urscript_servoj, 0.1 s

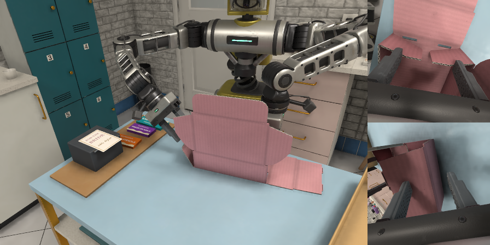R joints 88 44 -95 90 -55 53 -149, 496 -76 82, 3 71 -71, 3 -71 -71, 57. L joints 111 37 -118 95 -75 74 -37, 476 180 76, 2 0 -100, 100 3 2, 80. Torso joints 360. Base. Camera 1130 250 534, -77 -39 -50, -42 91 -6
servoj([1.5358, 0.7643, -1.6659, 1.5650, -0.9630, 0.9174, -2.6067]) # right
rq_move(123) # right
servoj([1.9430, 0.6463, -2.0596, 1.6561, -1.3018, 1.2850, -0.6383]) # left
rq_move(69) # left
set_torso([0.360])
set_base([0.000, 0.000, 0.0000])

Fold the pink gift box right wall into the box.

servoj([1.6059, 0.7026, -1.7630, 1.6594, -1.1219, 0.7273, -2.3843]) # right
rq_move(132) # right
servoj([1.9223, 0.6440, -2.0719, 1.6507, -1.3066, 1.2752, -0.6425]) # left
rq_move(68) # left
set_torso([0.358])
set_base([0.000, 0.000, 0.0003])
